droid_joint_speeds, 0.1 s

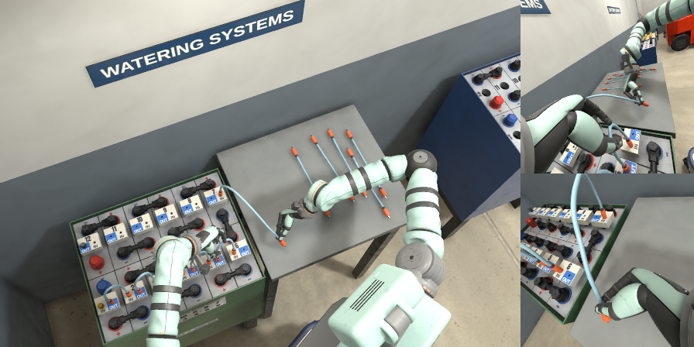R joints 62 76 -66 122 95 -47 116, 435 -128 918, -24 82 -52, 76 -18 -63, 0, tips 13 32 105, 13 46 106, 6 37 54. L joints 89 50 -65 82 146 -76 1, 514 39 1042, -33 -18 -93, -32 94 -6, 14, tips 12 -21 104, 13 -58 106, 6 -37 63. Torso joints 229. Base. Camera 162 314 2394, 28 -34 -90, -75 -66 2

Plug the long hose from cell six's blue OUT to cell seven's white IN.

[-0.03, -0.03, 0.21, 0.16, -0.76, 0.23, 0.28, 1.00, 0.000, 0.000, 0.000, 0.000, 0.000, 0.000, 0.000, 0.000, 0.000, 0.00, 0.02, 0.00, 0.04, -0.01, 0.02, 0.02, 0.83, 0.000, 0.000, 0.000, 0.000, 0.000, 0.000, 0.000, 0.000, 0.000, 0.000, 0.000, 0.000, 0.00]
